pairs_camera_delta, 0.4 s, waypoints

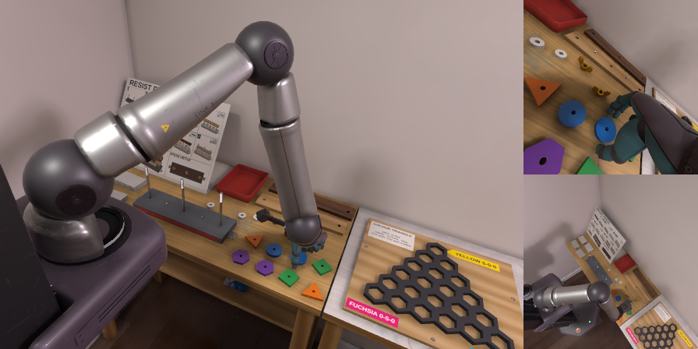R 103 217 921, -8 82 56, 42 -49 77, 57, tips 15 10 124, 24 82 126, 6 82 125, -10 40 66, -21 39 59. Base. Camera 700, 8 -83 -56

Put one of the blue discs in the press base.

rotation rx=-0.3 ry=-0.1 rz=+0.0 grip=-31 thumb thumb_x=+0 thumb_y=+5 thumb_z=+0 index index_x=+0 index_y=-12 index_z=+0 middle middle_x=+0 middle_y=-9 middle_z=+0 ring ring_x=+0 ring_y=+0 ring_z=+0 little little_x=+0 little_y=+0 little_z=+0 | base forward=+0 left=+0 turn_left=+0.1
